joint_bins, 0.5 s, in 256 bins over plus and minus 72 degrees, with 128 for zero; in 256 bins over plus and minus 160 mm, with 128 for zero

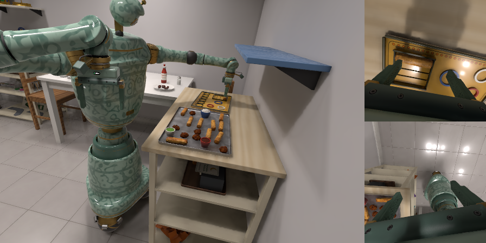R joints 133 78 -98 131 -116 128 -116, 362 -325 220, 0 0 -100, -82 -58 0, 110. L joints 90 69 -78 52 -128 107 -38, 501 635 66, -1 0 -100, 22 -98 0, 101. Torso joints 235. Base. Camera 852 -699 460, -42 80 -44, 86 50 8

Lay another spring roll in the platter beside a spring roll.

128 128 128 128 128 128 128 255 124 124 131 163 125 130 166 234 128 128 128 128
